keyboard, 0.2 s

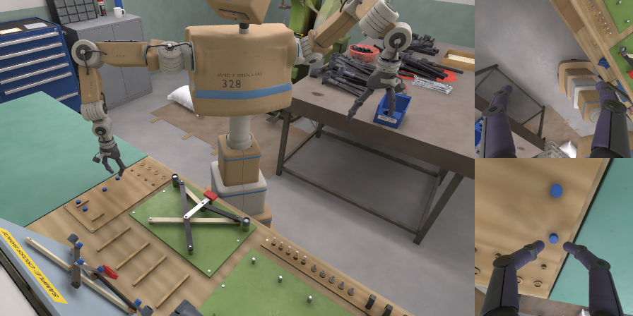R -508 860 987, 0 100 1, -92 -1 39, 28, tips 0 -23 146, 0 22 146. L 436 455 828, 0 100 0, -97 0 -24, 126, tips 0 75 146, 0 -74 147. Base. Camera 900, 2 61 79, 100 -3 0

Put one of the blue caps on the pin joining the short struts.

R> f4
